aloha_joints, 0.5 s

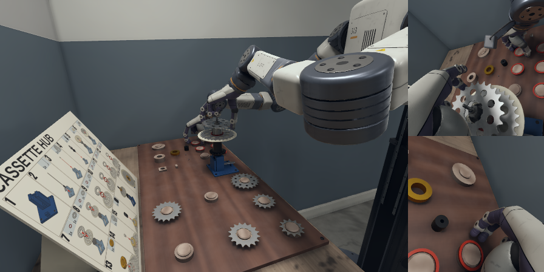R joints 37 24 -39 81 13 -72 48, 661 -216 849, 1 -1 -100, 97 -25 1, 54, tips 15 12 124, 24 81 126, 7 81 125, -10 40 66, -21 39 59. L joints 69 34 -77 115 42 -71 55, 525 15 1008, 6 -6 -100, -89 46 -8, 96, tips 15 -6 125, 25 -135 106, 4 -114 124, -10 -40 66, -22 -39 59. Torso joints 755. Base. Camera 488 693 1210, 13 -93 -34, -99 -13 -5
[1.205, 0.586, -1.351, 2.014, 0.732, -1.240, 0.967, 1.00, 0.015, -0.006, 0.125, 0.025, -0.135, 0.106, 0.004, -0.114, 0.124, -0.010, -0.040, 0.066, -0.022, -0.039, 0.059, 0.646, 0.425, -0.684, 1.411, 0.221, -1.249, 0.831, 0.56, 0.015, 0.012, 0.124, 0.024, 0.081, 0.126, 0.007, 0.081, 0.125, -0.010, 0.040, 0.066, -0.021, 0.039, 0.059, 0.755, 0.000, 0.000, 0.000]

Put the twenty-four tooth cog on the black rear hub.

[1.208, 0.580, -1.374, 2.001, 0.723, -1.234, 0.988, 0.93, 0.014, -0.022, 0.124, 0.025, -0.135, 0.106, 0.005, -0.098, 0.128, -0.010, -0.040, 0.065, -0.021, -0.039, 0.059, 0.646, 0.425, -0.684, 1.411, 0.221, -1.249, 0.831, 0.56, 0.015, 0.013, 0.124, 0.024, 0.082, 0.126, 0.007, 0.081, 0.125, -0.010, 0.040, 0.065, -0.021, 0.039, 0.059, 0.755, 0.000, 0.000, 0.000]
